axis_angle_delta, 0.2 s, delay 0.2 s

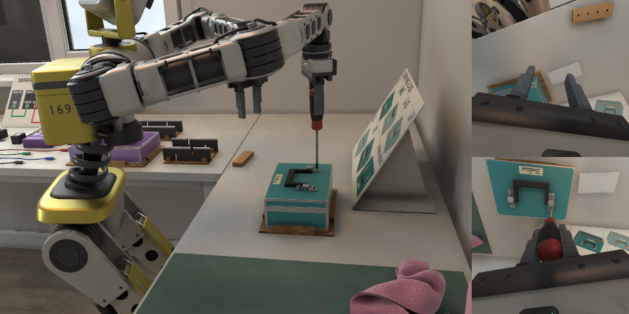R 492 30 244, 0 -1 -100, -6 100 -1, 29. L 341 201 201, 0 0 -100, 71 71 0, 52. Base. Camera 281 -1114 552, 1 94 -34, 100 -3 -6

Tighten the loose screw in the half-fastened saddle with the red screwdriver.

right position: 0.0 0.0 -0.4; rotation: 0.01 0.00 -1.00 32.4; gripper: 0.0
left position: 0.0 0.0 0.0
base: 0.0 0.0 0.0
